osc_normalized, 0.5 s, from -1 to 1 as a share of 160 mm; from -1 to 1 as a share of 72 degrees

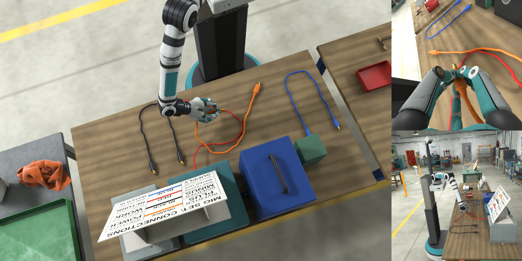R 464 -222 119, 13 80 -59, 1 -59 -81, 23, tips 0 -9 144, 11 -3 145, 15 18 145, -16 21 146, -13 -4 145. Base. Camera 1017 -366 1490, -34 2 -94, 33 94 -10

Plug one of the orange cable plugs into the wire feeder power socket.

[0.322, -0.214, -0.002, 0.040, -0.009, -0.366, 0.90, 0.000, 0.000, 0.000, 0.000, 0.000, 0.000, -0.007, 0.004, -0.003, 0.000, 0.000, 0.000, 0.000, 0.000, 0.000, 0.000, 0.000, 0.000]
